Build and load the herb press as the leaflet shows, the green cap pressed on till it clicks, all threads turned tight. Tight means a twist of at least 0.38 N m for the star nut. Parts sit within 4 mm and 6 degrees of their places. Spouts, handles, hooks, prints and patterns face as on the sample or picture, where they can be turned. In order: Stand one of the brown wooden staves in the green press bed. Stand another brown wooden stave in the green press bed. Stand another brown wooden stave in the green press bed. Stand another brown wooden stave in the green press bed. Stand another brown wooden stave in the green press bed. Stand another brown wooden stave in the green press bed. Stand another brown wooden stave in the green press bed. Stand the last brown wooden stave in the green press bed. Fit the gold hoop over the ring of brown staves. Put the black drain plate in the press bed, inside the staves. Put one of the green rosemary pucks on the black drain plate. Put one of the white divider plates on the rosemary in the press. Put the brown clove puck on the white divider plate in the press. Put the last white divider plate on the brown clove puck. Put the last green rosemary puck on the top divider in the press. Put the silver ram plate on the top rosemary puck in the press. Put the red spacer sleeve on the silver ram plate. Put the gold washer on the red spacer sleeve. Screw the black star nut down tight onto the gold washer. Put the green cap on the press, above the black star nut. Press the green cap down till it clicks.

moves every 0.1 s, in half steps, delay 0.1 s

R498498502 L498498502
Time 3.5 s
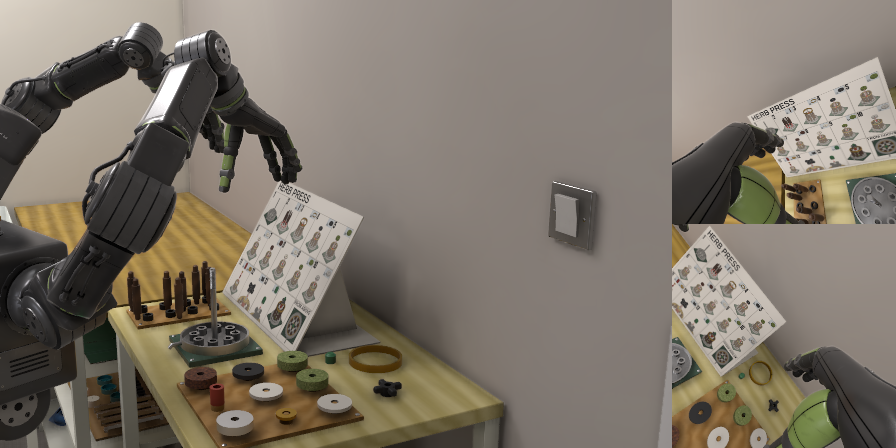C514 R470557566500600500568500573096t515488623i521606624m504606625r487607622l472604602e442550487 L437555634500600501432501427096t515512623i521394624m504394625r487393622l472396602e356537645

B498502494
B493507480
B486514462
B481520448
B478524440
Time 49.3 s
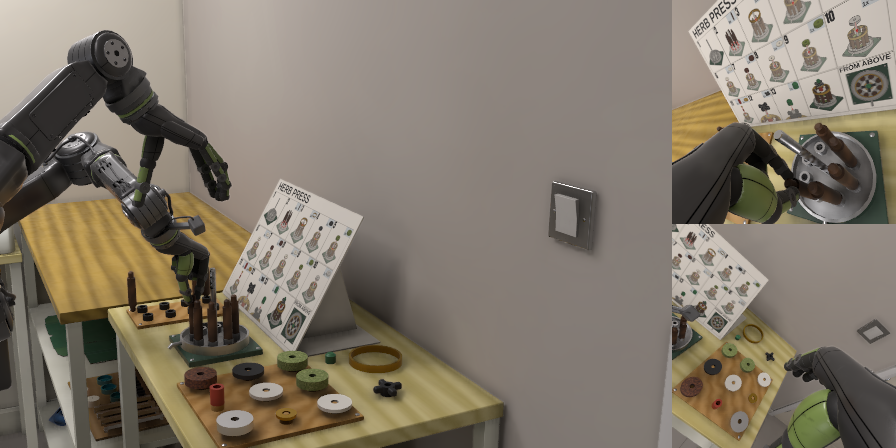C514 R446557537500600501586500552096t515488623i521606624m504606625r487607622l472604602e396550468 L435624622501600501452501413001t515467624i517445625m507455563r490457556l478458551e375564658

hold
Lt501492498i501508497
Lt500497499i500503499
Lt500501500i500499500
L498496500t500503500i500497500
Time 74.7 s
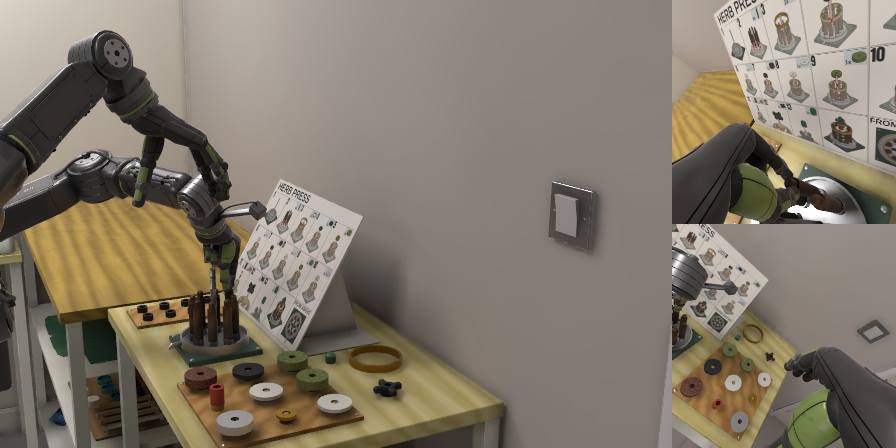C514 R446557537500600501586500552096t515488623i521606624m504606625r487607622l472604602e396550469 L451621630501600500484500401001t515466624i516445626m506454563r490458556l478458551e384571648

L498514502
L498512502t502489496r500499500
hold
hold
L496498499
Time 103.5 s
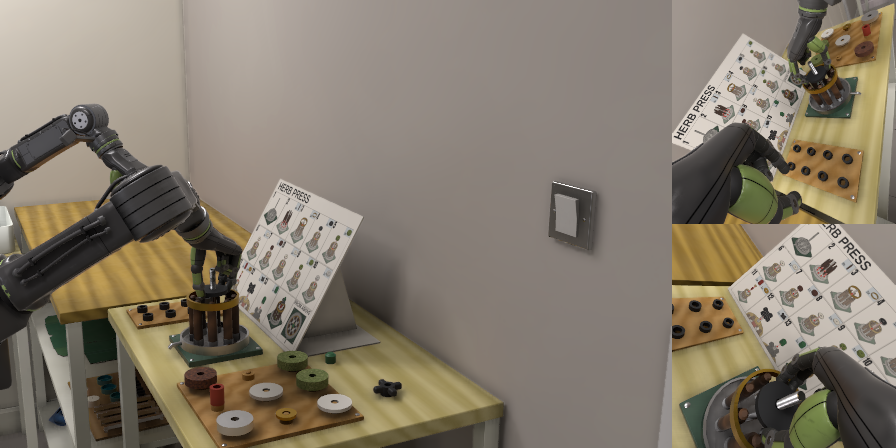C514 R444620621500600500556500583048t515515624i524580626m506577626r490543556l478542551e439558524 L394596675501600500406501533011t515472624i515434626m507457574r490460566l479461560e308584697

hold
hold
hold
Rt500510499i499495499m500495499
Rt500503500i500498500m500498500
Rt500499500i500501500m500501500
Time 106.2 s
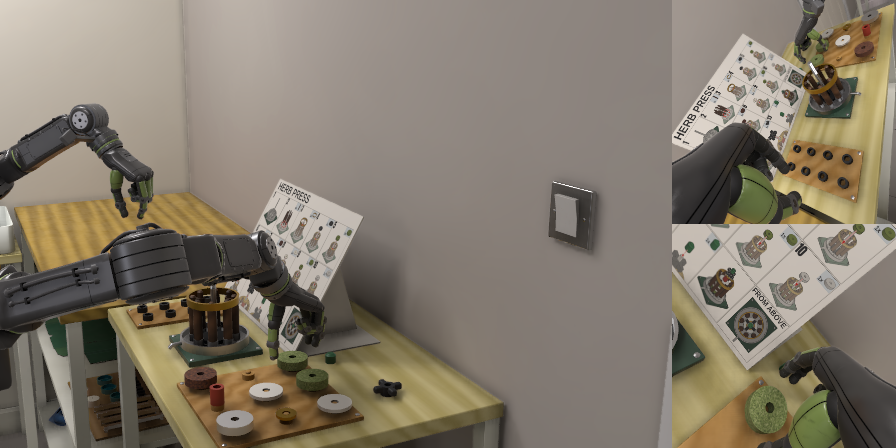C514 R485636591500600498569501572077t515501624i524592626m506592625r490540566l478539559e443574502 L394596675501600500406501533011t515472624i515434626m507457574r490460566l479461560e308584697

R498520502
R498526500m500495500
R498520500t500505500i500497500m500495500e506516501
R498512500t500505500i500496500m500495500e504518497
R498506498t500505500m500495500e504516497
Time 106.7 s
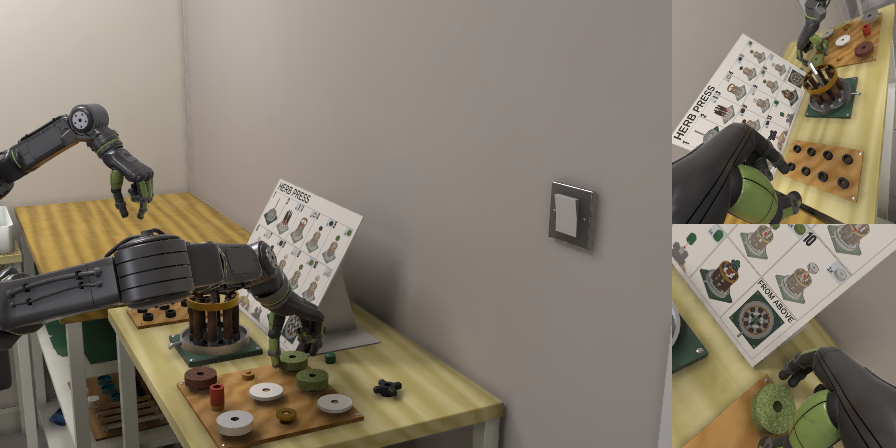C514 R485641592500600499569501572065t515507624i523588626m506586625r490540566l478539559e444576503 L394596675501600500406501533011t515472624i515434626m507457574r490460566l479461560e308584697

Rt500505500i500496500m500495500
Rt500504500i500496500m500495500
Rt500504500i500496500m500495500
Rt500504500i500496500m500495500
Rt500499500i500495500m501500500
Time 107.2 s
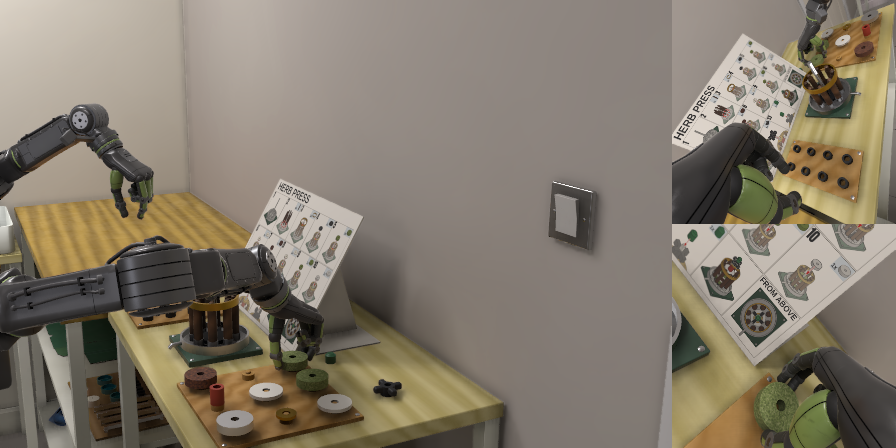C514 R485642592500600499569501572052t515514624i523582626m506579625r490540566l478539559e445578502 L394596675501600500406501533011t515472624i515434626m507457574r490460566l479461560e308584697

Ri500495500m500501500
Ri500495500
Ri500494500
Rt500503500i500498500m500498500
Rt500509499i500498499m500496499r500500498l501500499
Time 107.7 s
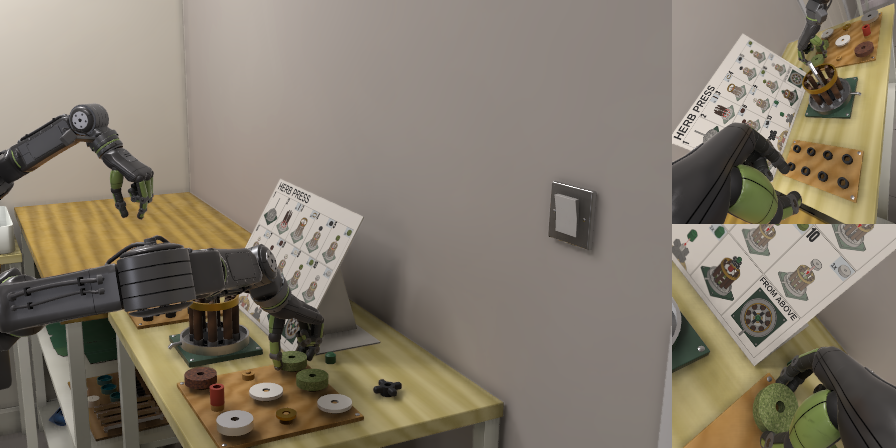C514 R485642592500600499569501572050t515512624i524576626m506579625r490540566l478539559e445578502 L394596675501600500406501533011t515472624i515434626m507457574r490460566l479461560e308584697

R498496498t501513499i500496499m500494499r500500497l501500497
R498486498i499494499r500500497
R496472501t501512499i499492499m500494499r500500497l501500497
R482454514500498498500r500500497
R462440527500496498500r500500497l500500498
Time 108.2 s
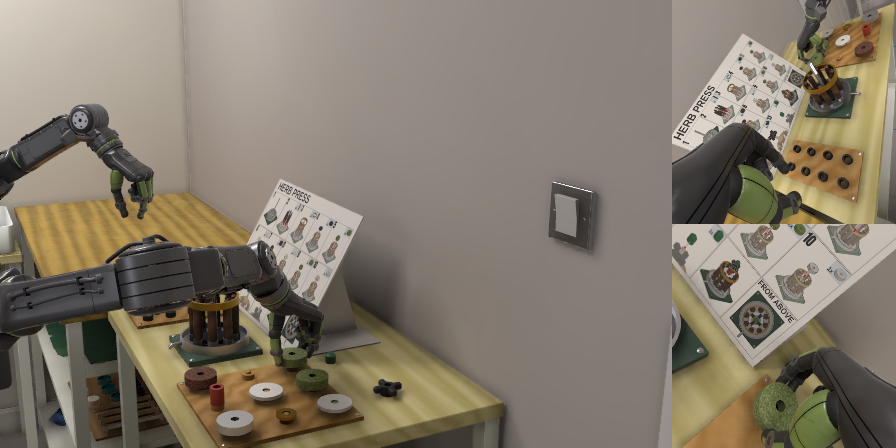C514 R484640592500600499569501572047t515514624i524576625m506577625r490540563l479539556e444577502 L394596675501600500406501533011t515472624i515434626m507457574r490460566l479461560e308584697

R446430541500494500500r500500497l500500498
R437426548500492500500
R433428550500492500500r500501497l500501498e490456533
R433428550500494500500e487454537
R433428550500494502500e487456539
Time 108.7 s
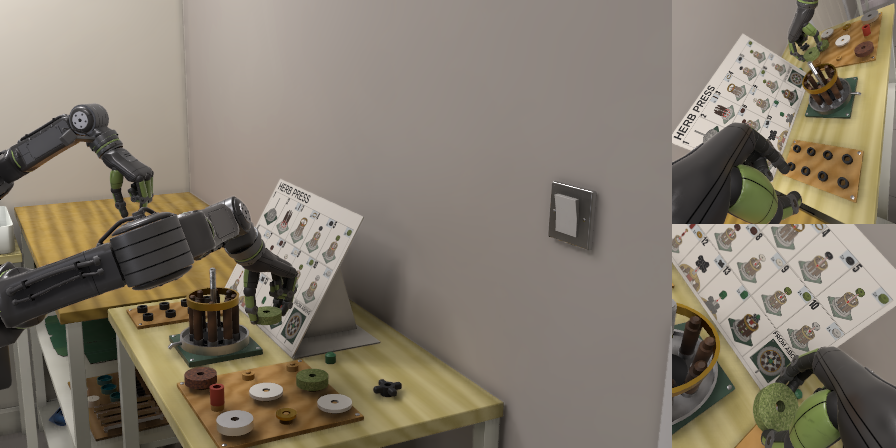C514 R471622602501600499565500576047t515514624i524575625m506576625r490540559l479539553e443568507 L394596675501600500406501533011t515472624i515434626m507457574r490460566l479461560e308584697

R433426548500492502500r499501499l500501499e487458541
R435426548500492500500e482458542
R435432548502492500500e482460544
R437456546502492500500r500501499l500501499
R444482541500492500500
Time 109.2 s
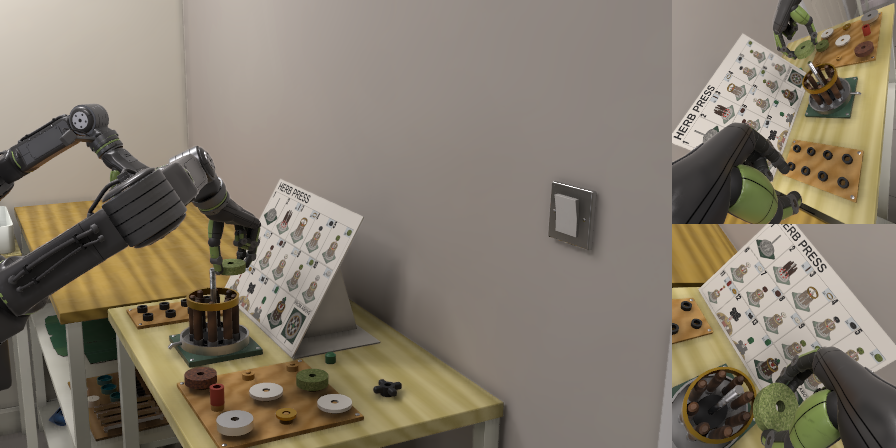C514 R453604615501600499560500580047t515514624i524575625m506576625r490541557l478541552e438556518 L394596675501600500406501533011t515472624i515434626m507457574r490460566l479461560e308584697

R465508524500494500500
R485518506
R499516496
hold
hold
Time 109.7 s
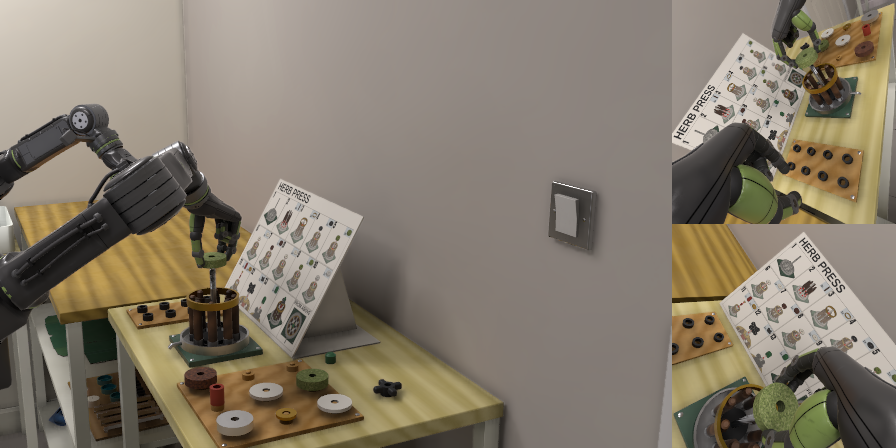C514 R445605621501600499557500582047t515514624i524575625m506576625r490542556l478542551e438555524 L394596675501600500406501533011t515472624i515434626m507457574r490460566l479461560e308584697

R498496498500498500500
hold
R500498498
hold
hold
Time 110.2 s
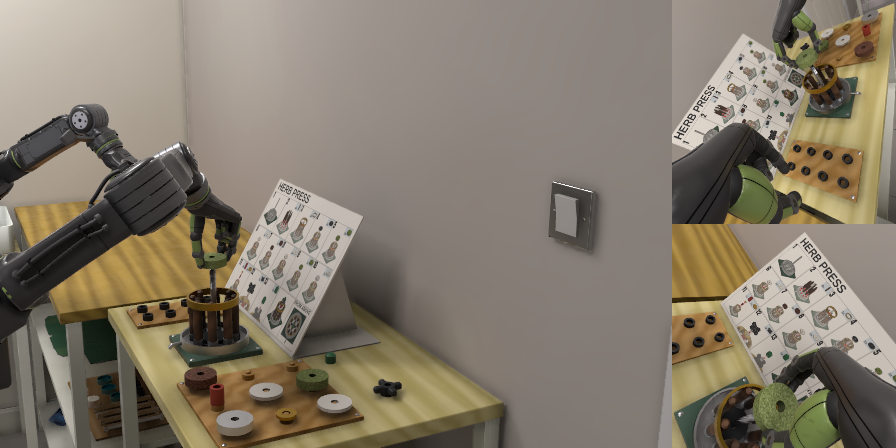C514 R445605621501600499556500583047t515514624i524575625m506576625r490542556l478542551e438555524 L394596675501600500406501533011t515472624i515434626m507457574r490460566l479461560e308584697

hold
hold
R501500496
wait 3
R498502498
R496508497498500500500
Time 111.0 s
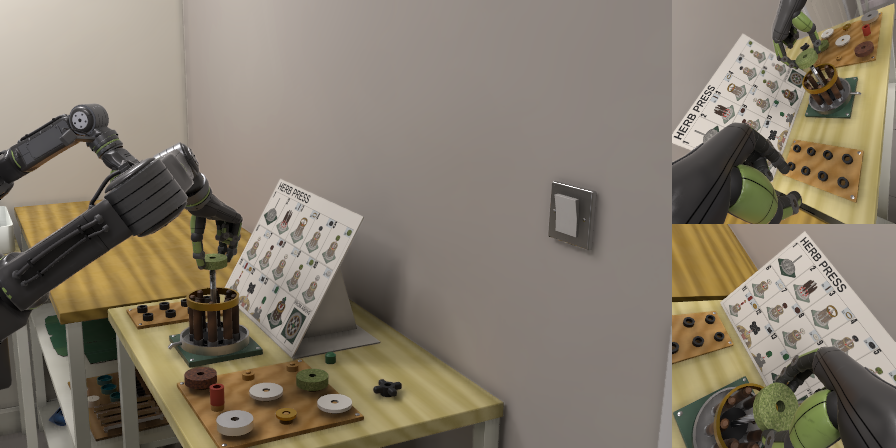C514 R445605621501600499556500583047t515514624i524575625m506576625r490542556l478542551e438555524 L394596675501600500406501533011t515472624i515434626m507457574r490460566l479461560e308584697

R496512497
R498514498
R501524496
R501536496
R499542496
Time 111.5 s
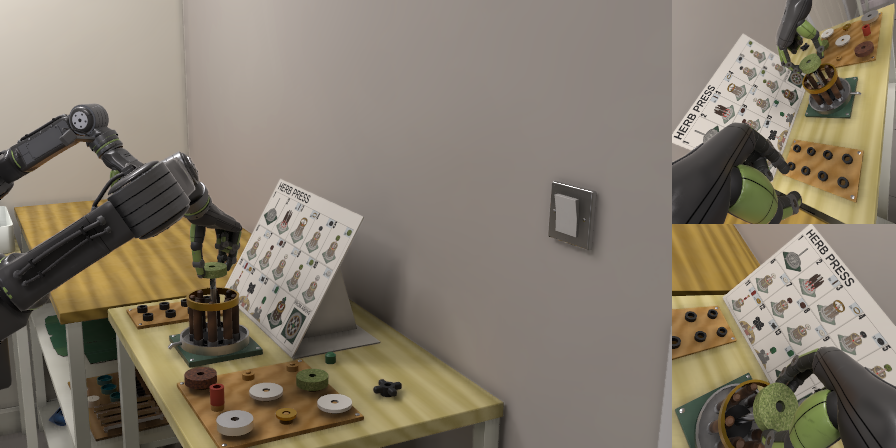C514 R445610621501600498556501583047t515514624i524575625m506576625r490542556l478542551e439556524 L394596675501600500406501533011t515472624i515434626m507457574r490460566l479461560e308584697

R498542498e503508504
R498534498
R498524498
R499512496
hold
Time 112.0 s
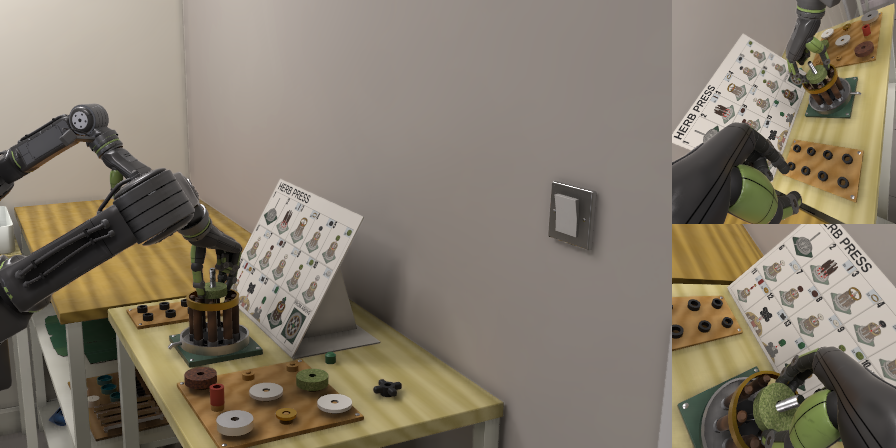C514 R445620621501600498556501583047t515514624i524575625m506576625r490542556l478542551e440559525 L394596675501600500406501533011t515472624i515434626m507457574r490460566l479461560e308584697

hold
Rt502513499r500501500
Rt501510499i499495499m500496499
Rt500503500i500498500m500499500
R500498498500502500500t500499500i500501500m500501500r500499500
R500498498500500500500t500497500i500503500m500503500
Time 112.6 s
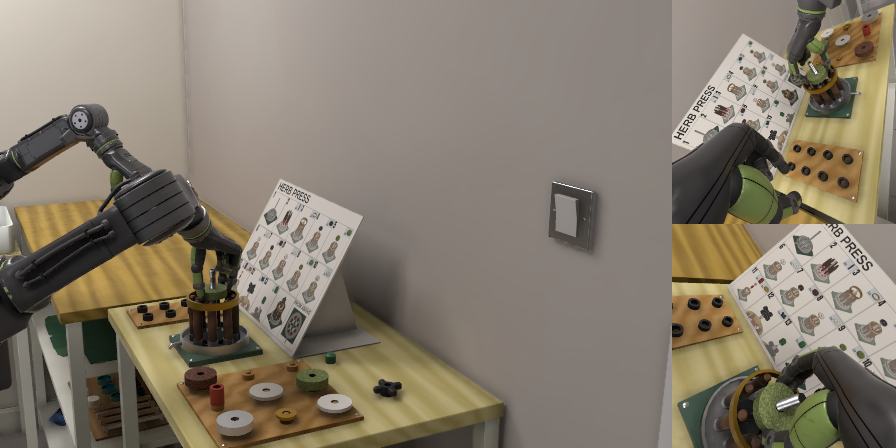C514 R445620621501600498556501583047t515514624i523576625m506577625r490543556l478542551e440559525 L394596675501600500406501533011t515472624i515434626m507457574r490460566l479461560e308584697

R500496498t500495500i500505500m500505500
R498486498t500485500i500517500m500515500r500500503l500498504
R499474496500502500500t500489500i500515500r500499504l500499503
R501464492500512500500r500499507l501498506
R506462483500524500500i500502500l501500503
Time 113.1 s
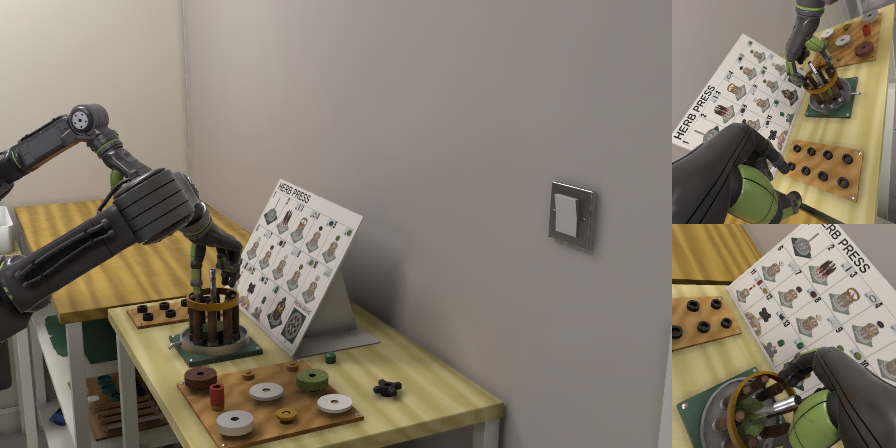C514 R445618621501600498556501583074t515501625i524591626m506590626r490541559l478540553e440559525 L394596675501600500406501533011t515472624i515434626m507457574r490460566l479461560e308584697

R515480464502532500500r500499504l500500503
R525504445500534500500r500500502l500500502
R531520433500536500500t500501500r500500502e495496463
R533526432500536500500e495498463
R531530429500536500500r500500501l500500501
